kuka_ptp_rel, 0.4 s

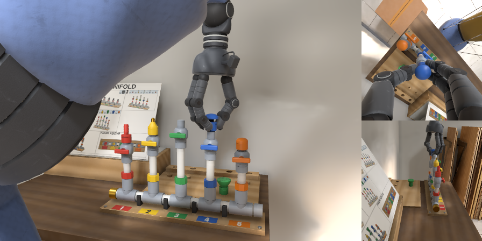R joints 142 37 -124 124 -68 36 26, 594 -184 1070, -6 2 -100, -82 57 6, 16, tips 0 -21 176, 15 17 178, -15 17 177. Torso joints 569. Camera -35 -471 1168, 85 51 -14, 51 -86 -1

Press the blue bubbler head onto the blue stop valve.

PTP_REL {A1 -0.64, A2 -0.12, A3 -0.08, A4 0.19, A5 0.13, A6 -0.70, A7 0.24}
GRIP(1.0)
